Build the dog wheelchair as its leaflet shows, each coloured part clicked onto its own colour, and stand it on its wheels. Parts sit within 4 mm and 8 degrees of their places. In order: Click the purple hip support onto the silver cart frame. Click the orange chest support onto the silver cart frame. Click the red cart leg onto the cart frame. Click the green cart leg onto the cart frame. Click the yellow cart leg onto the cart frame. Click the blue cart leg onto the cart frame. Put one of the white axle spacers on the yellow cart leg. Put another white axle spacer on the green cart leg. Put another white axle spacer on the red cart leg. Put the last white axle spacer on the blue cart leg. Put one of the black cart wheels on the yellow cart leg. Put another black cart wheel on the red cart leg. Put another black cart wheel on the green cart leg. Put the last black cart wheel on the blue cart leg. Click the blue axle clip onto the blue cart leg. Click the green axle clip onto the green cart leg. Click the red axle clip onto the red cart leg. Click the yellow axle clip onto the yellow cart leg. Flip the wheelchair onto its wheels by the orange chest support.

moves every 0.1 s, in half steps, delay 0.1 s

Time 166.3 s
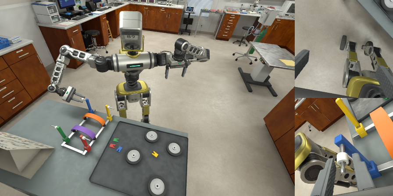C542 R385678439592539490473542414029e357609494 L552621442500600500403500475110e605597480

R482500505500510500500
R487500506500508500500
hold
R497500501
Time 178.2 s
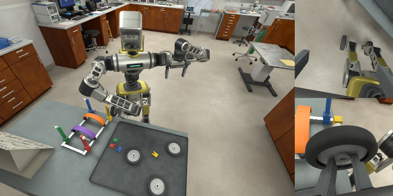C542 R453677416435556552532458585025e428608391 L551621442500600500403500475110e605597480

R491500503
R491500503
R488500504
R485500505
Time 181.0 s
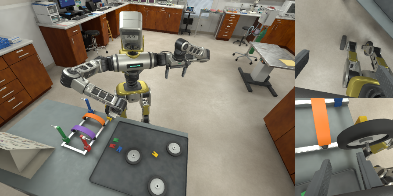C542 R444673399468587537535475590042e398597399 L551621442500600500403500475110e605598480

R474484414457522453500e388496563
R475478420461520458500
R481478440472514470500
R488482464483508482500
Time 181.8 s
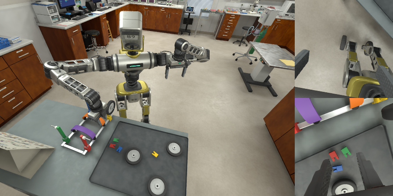C542 R438667381506600508544490590042e375598414 L551621442500600500403500475110e605597480

hold
B500500501
B500500506
B500500515
B500500524
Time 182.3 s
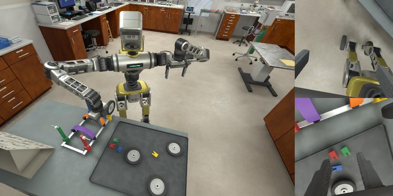C542 R441667380505600508541490591042e377598412 L553621444500600500404500472110e605597482

L502500501 B500500533
R503500499 B500500541
B500500549
B500500556
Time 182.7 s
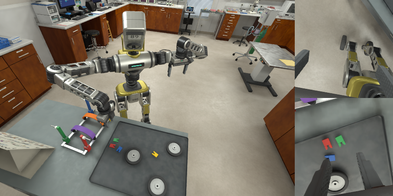C542 R457667376504600509528490595042e387598400 L559621455500600500409500459110e605598498

B500500563
B500500568
L501500503 B500500572
B500500576
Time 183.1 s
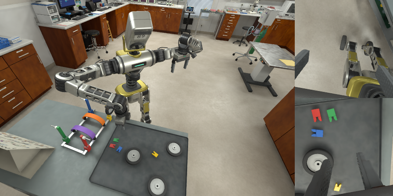C542 R478667374502600510511490599042e408598384 L564621471500600500417500443110e601598524

B500500579
R502500501 B500500581
B500500581
B500500581
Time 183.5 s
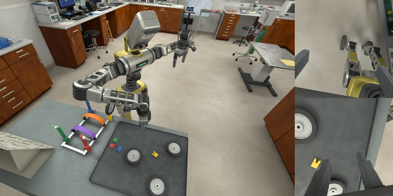C542 R507667378500600510486490599042e437598370 L566621493500600500434500425110e589598554

B500500579
B500500576
B500500572
B500500568
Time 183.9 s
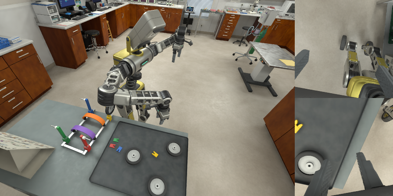C542 R533667389497600510464490593042e466598364 L564621514500600500453500412110e572598578

R498500499 B500500562
B500500556
L501500498 B500500549
B500500541
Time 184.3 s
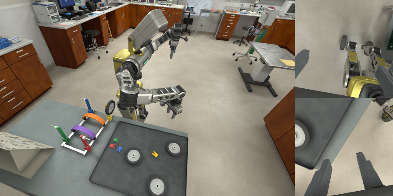C542 R549667400496600509448490585042e488598364 L559621528500600500469500405110e555598593

B500500532
B500500524
R499500497 B500500515
L499500497
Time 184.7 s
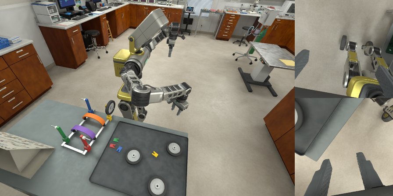C542 R556667406495600508442490581042e498598366 L556621535500600500476500403110e547598599

R498500499
hold
R500500500
hold
hold
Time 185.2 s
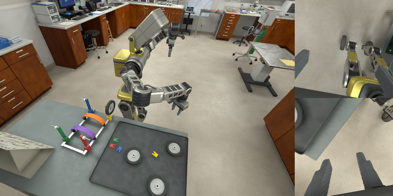C542 R556667405495600509442490581042e497598365 L556621534500600500476500403110e548597599

hold
R500508488502502497500
R502518475505504489500
R500534452509506479500
R501548432512508470500
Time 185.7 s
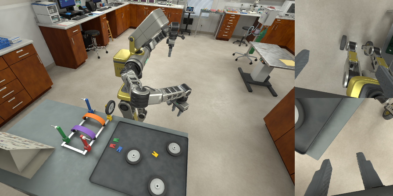C542 R557670402501599511443492581042e491603363 L556621534500600500476500403110e548597599

R502556416516510465500
R503558407518510461500
R504558402518512461500
R502556401518512461500
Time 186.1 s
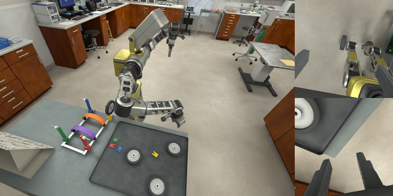C542 R557682383528593522447496585042e471614360 L556621534500600500476500403110e548598599

R499554409514510464500
R499548421511508469500
R499538447507506478500
R500528471503504488500
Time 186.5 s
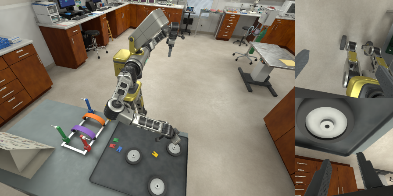C542 R557694364552581528454499589042e465617361 L556621534500600500477500403110e548597599

R502516489
hold
hold
hold
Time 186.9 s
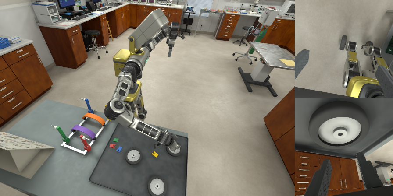C542 R557696362555579528455500589042e466617361 L556621534500600500476500403110e548597599

hold
R499514502
R499532502
R501548503
R501552503
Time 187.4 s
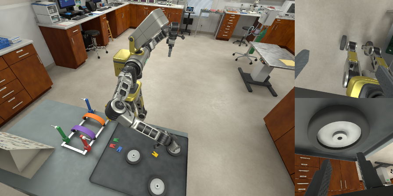C542 R557701362555579528454500589042e469618361 L556621534500600500476500403110e548597599

R501544503
R500528500
R498512499
R500504500
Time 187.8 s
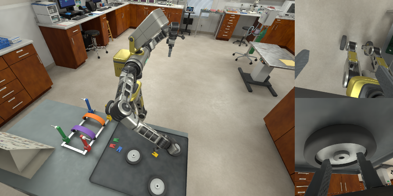C542 R557709362555579528455500589042e473619360 L556621534500600500476500403110e548597599

hold
hold
R499504502499500502460
R499504502499500502460
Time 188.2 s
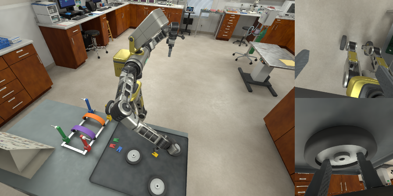C542 R557709363555579528455500589030e473619360 L555621534500600500476500403110e548597599

R498504499500500500470
hold
hold
hold
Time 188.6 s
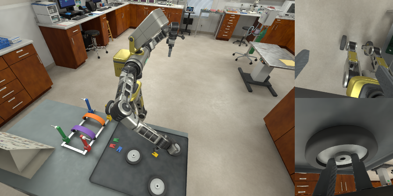C542 R557709362555578528455500589025e473619360 L555621535500600500477500403110e548597599

R500488500
R496470500501500503500
R479448503501502510500
R451436502499506521500
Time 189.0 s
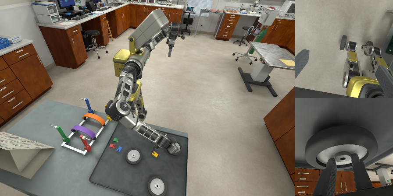C542 R555703363553580528455498589025e468617361 L556621534500600500477500403110e548597599

R413436501498514537500
R380446501496520550500e408502521
R364452500495524556500e418498523
R359454502496524557500
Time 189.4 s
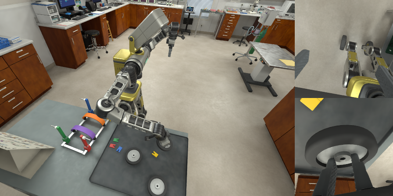C542 R532690363527594520470488595025e449617365 L556621534500600500476500403110e548597599

R356456502495524559500
R356454505497522560500
R355456507497522560500e457492522
R354456508497524560500e462494523
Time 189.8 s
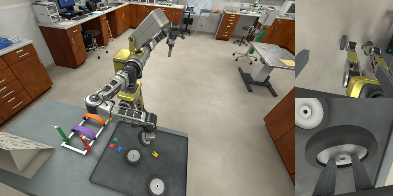C542 R501681364488598516493484598025e437616371 L556621534500600500476500403110e548597599

R353456510497524560500e463474524 Le499500502
R355456511500522559500e468442524
R355456511500522559500e477416525
R357456512498522558500e487404527
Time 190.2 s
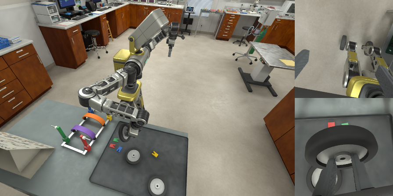C542 R469672366451585519517488598025e430605377 L556621534500600500476500403110e548597599

R363460514498520556500e503400525
R377468514499518549500e520402520
R410482511500514533500e526426512
R446492506500508519500e523456505
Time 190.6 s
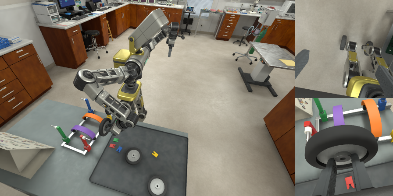C542 R444665369428564526533499594025e432586381 L556621534500600500476500403110e548597599

R475498503e513480501
R493500503501500503500
hold
hold
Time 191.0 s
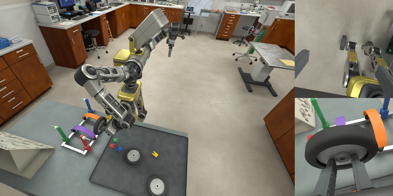C542 R440665369426561527534500594025e434583381 L556621534500600500477500403110e548597599

R494510487
R487520472
R481528459
R478534450
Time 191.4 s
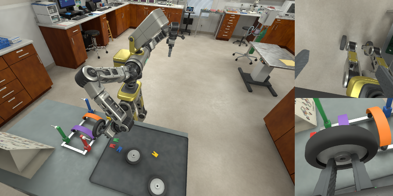C542 R438669364426561527534500594025e436585379 L556621534500600500476500403110e548597599

R478536450
R480532454
R483524463
R487518472
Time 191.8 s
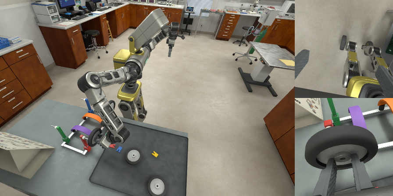C542 R433676354426561527534500594025e439590375 L556621534500600500476500403110e548597599

R489512484
R492508490
R492502497
R491500503
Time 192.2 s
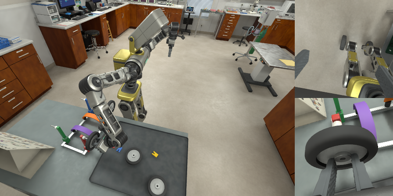C542 R431678351426562527534500594025e440591374 L556621534500600500477500403110e548597599

R490500505
R491500503
R489500502
R489500502e491498506
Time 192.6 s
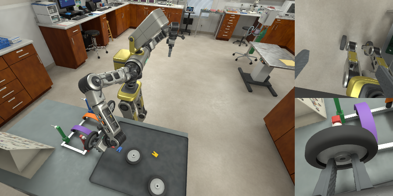C542 R429678352426562527534500594025e439590374 L556621534500600500477500403110e548597599

R490500505e491500506
R490500505
R487500506
R484498506
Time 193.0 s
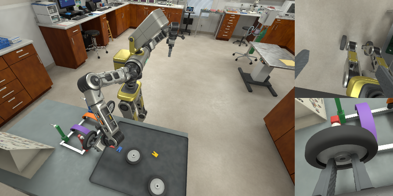C542 R427678353426562527534500594025e438590376 L556621534500600500476500403110e548598599

R488500504
R496500502
hold
hold
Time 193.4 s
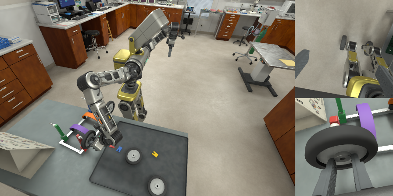C542 R425678354426562527534500594025e437589376 L556621534500600500476500403110e548598599

hold
hold
hold
R512498496
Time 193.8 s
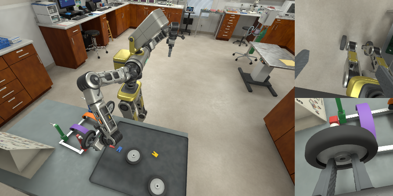C542 R425678354426562527534500594025e437589376 L556621534500600500476500403110e548598599

R525496495
R528486508500502500500
R523474527500504500500
R519466536500504500500
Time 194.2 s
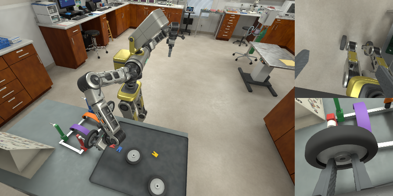C542 R431675356426562528535500594025e437588377 L556621534500600500477500403110e548598599

R520466539500504500500
R520468539500506500500e483484520
R518470538502506501500
R517476532502506501500
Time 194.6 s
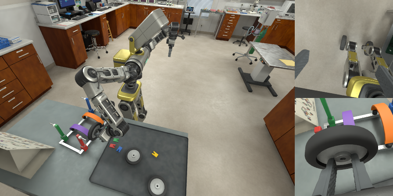C542 R435668364428562530539500592025e434584381 L556621534500600500476500403110e548597599

R513480525
R506488513500502500500
hold
R500500500
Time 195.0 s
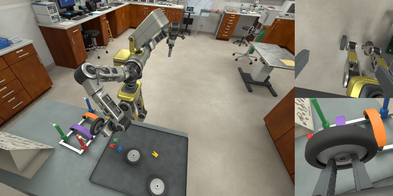C542 R436665368428562532540500592025e434582382 L556621534500600500476500403110e548597599

hold
R499502497
R493508488
R485516476
R476528460
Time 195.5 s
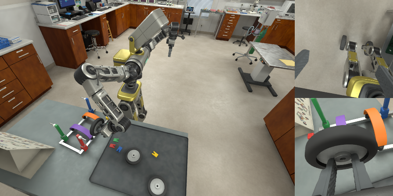C542 R436666366428562532540500592025e434583381 L556621534500600500476500403110e548597599

R472536451
R473536449
R474532455
R480524465
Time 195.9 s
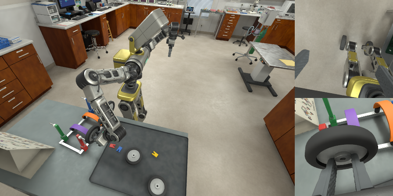C542 R430674356428562532541500591025e438588376 L556621534500600500476500403110e548597599

R483518475
R486512484e499514494
R491508492
R491502499
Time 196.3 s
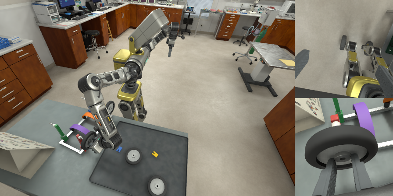C542 R426677351428562532540500592025e438591375 L556621534500600500476500403110e548597599

R491500503
R490500505
R491500503
R491500503
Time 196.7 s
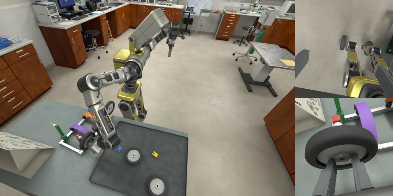C542 R424678351428562532540500592025e438590375 L556621534500600500476500403110e548597599

R492500505
R491500506
R490500505
R486500507
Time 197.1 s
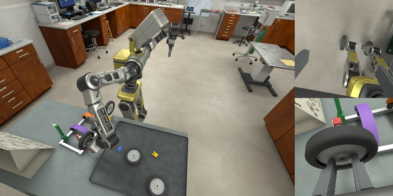C542 R422678352428562531540500592025e437590376 L556621534500600500477500403110e548597599

R485500509
hold
R498500503
hold
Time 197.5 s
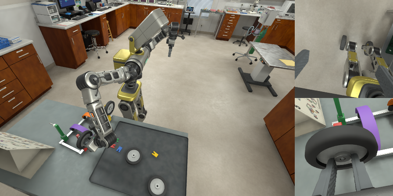C542 R420678353428562531540500592025e436589377 L556621534500600500477500403110e548597599

hold
hold
R499500502500500500513
hold
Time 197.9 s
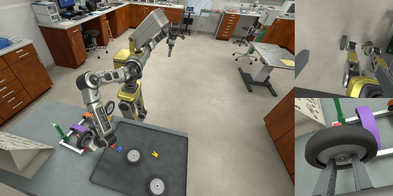C542 R420678353428562531540500592028e436589377 L556621534500600500476500403110e548597599

hold
R491500503
R478498508
R477498509
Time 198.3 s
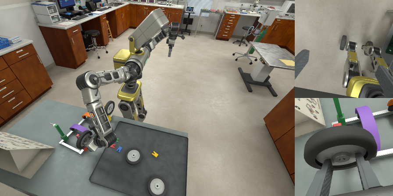C542 R418678354428562531540500592038e436588378 L556621534500600500476500403110e548597599

R483500508
R492500505
R497500501
hold
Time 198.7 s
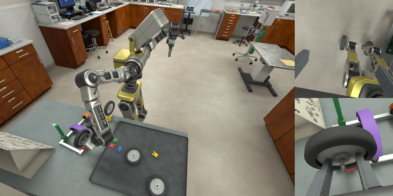C542 R415678355428562531540500592038e435587378 L556621534500600500477500403110e548597599

hold
hold
hold
hold
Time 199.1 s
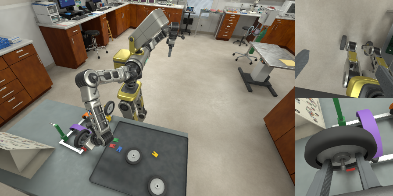C542 R415678355428562531540500592038e435587378 L556621534500600500476500403110e548597599

hold
hold
hold
hold
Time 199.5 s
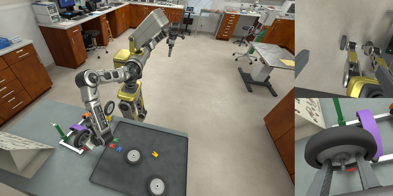C542 R415678355428562531540500592038e435587378 L556621534500600500476500403110e548597599

hold
hold
hold
hold
